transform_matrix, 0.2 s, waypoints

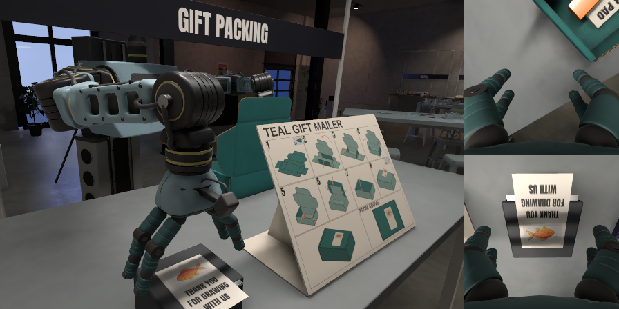R 581 -467 99, 0 0 -100, -40 -92 0, 112, tips 19 -77 125, 19 77 124, -19 77 124, -19 -77 124. L 457 264 120, 29 0 -96, -91 -32 -27, 88, tips 19 52 131, 19 -52 131, -19 -52 131, -19 52 131. Base. Camera 787 -763 349, -42 87 -26, 89 45 3
right matrix: 0.917 -0.399 -0.001 0.581 -0.399 -0.917 -0.002 -0.467 0.000 0.003 -1.000 0.099; gripper: 0.112; thumb: 0.019 -0.077 0.125; index: 0.019 0.077 0.124; middle: -0.019 0.077 0.124; ring: -0.019 -0.077 0.124
left matrix: 0.303 -0.908 0.290 0.457 -0.949 -0.317 0.000 0.264 0.092 -0.275 -0.957 0.120; gripper: 0.088; thumb: 0.019 0.052 0.131; index: 0.019 -0.052 0.131; middle: -0.019 -0.052 0.131; ring: -0.019 0.052 0.131
base: 0.000 0.000 0.000

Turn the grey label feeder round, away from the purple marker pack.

right matrix: 0.917 -0.400 -0.001 0.581 -0.400 -0.917 -0.002 -0.468 0.000 0.002 -1.000 0.077; thumb: 0.019 -0.072 0.128; index: 0.019 0.073 0.127; middle: -0.019 0.073 0.127; ring: -0.019 -0.072 0.127
left matrix: 0.303 -0.908 0.289 0.457 -0.949 -0.317 -0.001 0.264 0.093 -0.274 -0.957 0.119; gripper: 0.089
